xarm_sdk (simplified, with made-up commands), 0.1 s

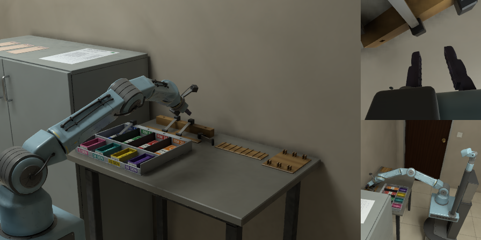R 902 70 98, 78 5 -62, 12 97 23, 34. Base. Camera -616 -1133 724, 73 60 -32, 63 -78 -1
arm.set_servo_cartesian([902.3, 70.1, 98.0, 160.0, 48.4, 157.5])
arm.set_gripper_position(398)
base.move(0.0, 0.0, 0.0)

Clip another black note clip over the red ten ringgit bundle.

arm.set_servo_cartesian([906.5, 65.5, 95.8, 170.5, 52.3, 169.7])
base.move(0.0, -0.1, 0.0)
